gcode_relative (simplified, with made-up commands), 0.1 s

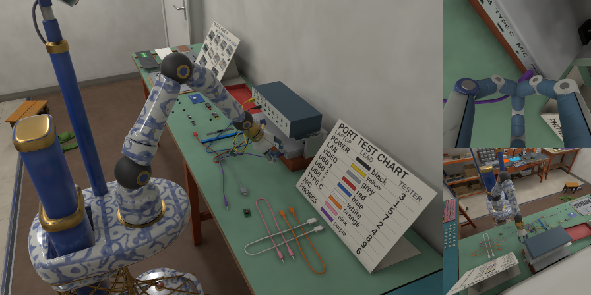R 619 103 863, 60 1 -80, 36 -90 25, 0, tips 0 -7 134, 5 4 132, -8 6 134. Base. Camera 26 -916 1722, 27 77 -57, 94 -35 -3

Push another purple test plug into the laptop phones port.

G91 G1 X-0.3 Y0.6 Z-0.7 A0.0 B0.0 C0.0 S19.7
